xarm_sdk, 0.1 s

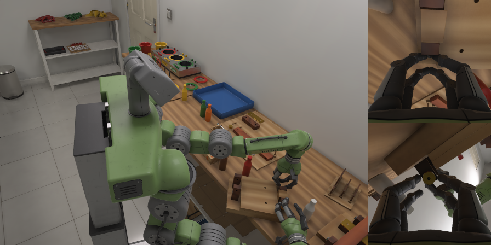R 583 -172 79, 41 91 -9, -75 40 53, 31, tips 18 -24 146, 18 24 147, -18 23 146, -18 -23 146. L 633 -57 69, -1 0 -100, -88 47 1, 6, tips 19 11 144, 18 -11 145, -18 -4 146, -18 5 145. Base. Camera -41 -665 961, 25 76 -59, 96 -29 4
right.set_servo_cartesian([582.9, -172.1, 78.9, 99.8, 57.8, 163.7])
right.set_gripper_position(212)
right.move_thumb(18.4, -23.8, 146.3)
right.move_index(18.4, 23.6, 146.5)
right.move_middle(-18.4, 22.7, 146.0)
right.move_ring(-18.4, -22.9, 146.3)
left.set_servo_cartesian([633.2, -56.8, 68.9, 179.3, -0.1, -117.8])
left.set_gripper_position(42)
left.move_thumb(18.8, 11.0, 144.3)
left.move_index(18.4, -11.2, 145.0)
left.move_middle(-18.4, -3.9, 145.9)
left.move_ring(-18.4, 4.6, 145.5)
base.move(0.0, 0.0, 0.0)

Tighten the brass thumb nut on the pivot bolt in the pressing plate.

right.set_servo_cartesian([582.6, -171.6, 79.7, 103.2, 59.5, 167.1])
right.set_gripper_position(184)
right.move_thumb(18.4, -21.8, 145.3)
right.move_index(18.4, 19.6, 145.5)
right.move_middle(-18.4, 19.7, 145.0)
right.move_ring(-18.4, -19.9, 145.3)
left.set_servo_cartesian([633.2, -56.9, 69.1, 179.3, -0.2, -117.7])
left.set_gripper_position(0)
left.move_thumb(18.8, -27.1, 116.2)
left.move_index(17.4, 40.7, 93.1)
left.move_middle(-18.4, 48.1, 88.0)
left.move_ring(-18.4, -47.4, 89.6)
base.move(0.0, 0.1, 0.0)
